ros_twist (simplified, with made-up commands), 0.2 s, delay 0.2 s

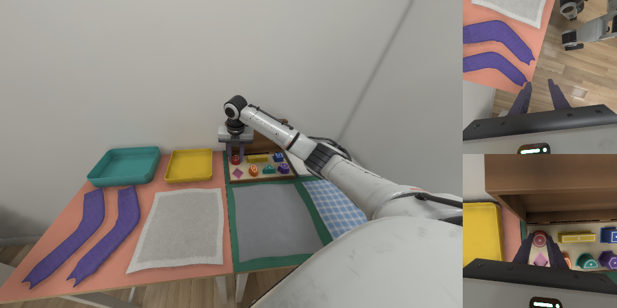R 580 -328 820, 14 -11 -98, -59 -81 1, 36. L 400 300 934, 0 0 -100, -100 0 0, 44. Base. Head -31 39. Camera 143 -44 1273, 66 -40 -64, -51 -86 0

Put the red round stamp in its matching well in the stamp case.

right_twist: {linear: {x: 0.000, y: 0.000, z: 0.000}, angular: {x: 0.00, y: 0.00, z: 0.00}}
right_gripper: {position: 0.051}
left_twist: {linear: {x: 0.000, y: 0.000, z: 0.000}, angular: {x: 0.00, y: 0.00, z: 0.00}}
left_gripper: {position: 0.044}
cmd_vel: {linear: {x: 0.000, y: 0.000}, angular: {z: 0.00}}
head: {pan: 0.00, tilt: 0.00}
